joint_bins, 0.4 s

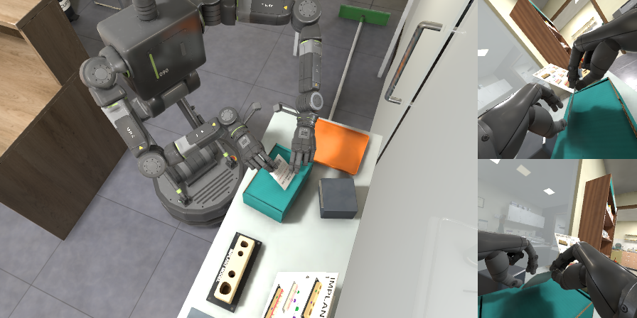R joints 39 7 -69 99 -48 -86 104, 530 31 149, 80 15 -58, 56 -50 66, 0, tips 14 43 124, 24 52 126, 6 54 125, -10 41 61, -21 40 55. L joints 89 44 -114 89 38 9 48, 575 91 127, 33 -45 -83, -50 67 -55, 22, tips 15 -28 124, 24 -65 125, 7 -65 125, -10 -41 66, -22 -40 59. Torso joints 303. Base. Camera 900 -376 1135, -41 30 -86, 67 74 -5

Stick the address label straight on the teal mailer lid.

122 130 121 118 120 130 144 0 128 128 128 128 128 128 128 128 128 128 128 128 128 128 128 130 106 115 102 122 162 138 58 128 128 128 128 128 128 128 128 128 128 128 128 128 128 128 128 128 128 128
